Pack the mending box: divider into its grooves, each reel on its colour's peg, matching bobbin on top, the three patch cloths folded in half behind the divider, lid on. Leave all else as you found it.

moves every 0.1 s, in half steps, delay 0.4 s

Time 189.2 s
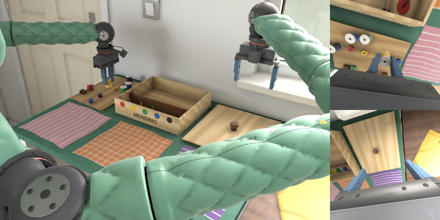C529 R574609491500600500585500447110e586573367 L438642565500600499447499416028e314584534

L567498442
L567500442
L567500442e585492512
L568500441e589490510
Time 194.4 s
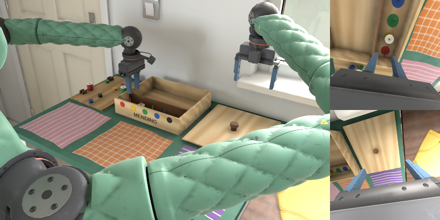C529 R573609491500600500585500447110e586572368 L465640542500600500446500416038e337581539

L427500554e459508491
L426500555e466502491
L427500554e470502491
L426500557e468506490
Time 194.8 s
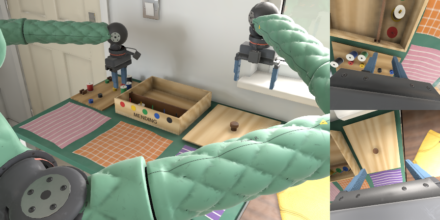C529 R574609491500600500585500447110e586573367 L450641554500600500446500416041e324583537

L424500558e468508490
L429500554500500500503e475504491
L428502556
L429504554
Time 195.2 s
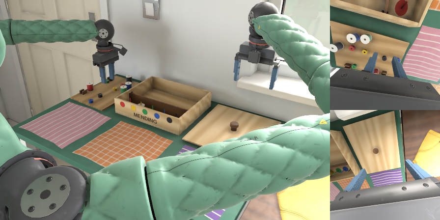C529 R573609491500600500585500447110e586573367 L436641566500600500446500416041e312584534

L441520544
L455534532
L475544517
L490546506e511512506
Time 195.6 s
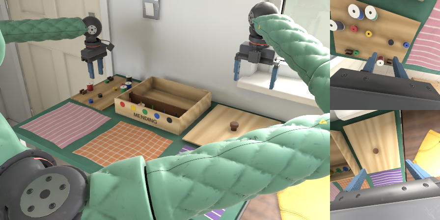C529 R574609491500600500585500447110e586573367 L421641578500600500447500416044e302585530

L496548502e516508508
L497542499
L497534499
L497524499
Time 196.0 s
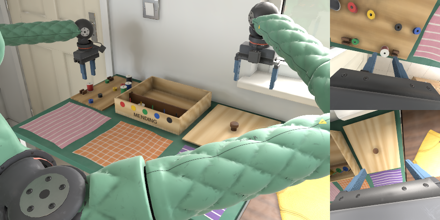C529 R574609491500600500585500447110e586573367 L412647585500600500446500416044e297589528

L497512499
hold
hold
L497500499502500499495
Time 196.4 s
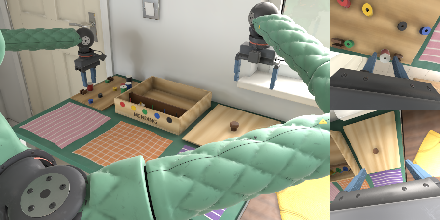C529 R574609491500600500585500447110e586573367 L411656585500600500447500416044e298591529

hold
L497500499500500500495
L498500501500500500495
hold
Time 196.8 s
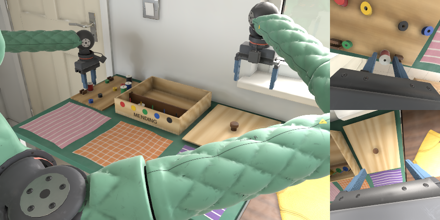C529 R574609491500600500585500447110e586573367 L411657585500600500447500416044e298592529

hold
L497500499500500500495
hold
L497500499500500500495
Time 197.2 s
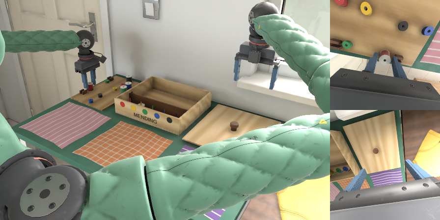C529 R574609491500600500585500447110e586573367 L411657585500600500446500416037e298592529

hold
L497500499499500498495
hold
hold
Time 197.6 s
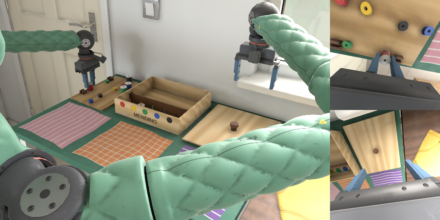C529 R574609491500600500585500447110e586573367 L411657585500600500446500416028e298592529

L498492501500500500504
L498482501
L497464499
L497450499
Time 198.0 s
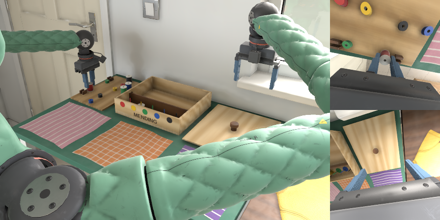C529 R574609491500600500585500447110e586573367 L411657585500600500446500416028e297592529

L497440499e515474505
L499436498
L506432493
L515438485
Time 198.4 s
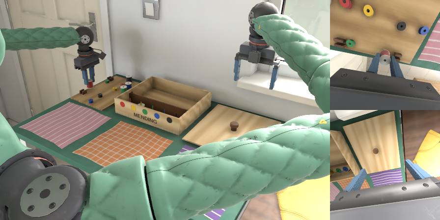C529 R574609491500600500585500447110e586573367 L411652585500600500446500416028e297591528

L534458468
L554480453e547486519
L567494444e557484522
L568500441e557490522
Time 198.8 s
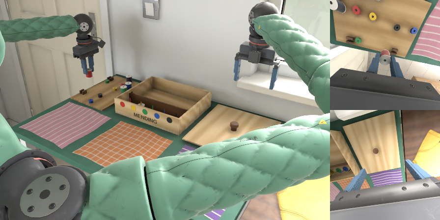C529 R574609491500600500585500447110e586573367 L413638584500600500446500416028e297586528

L568502441e561492522
L566500440e563490521
L568500439e568492522
L567500442e569494521
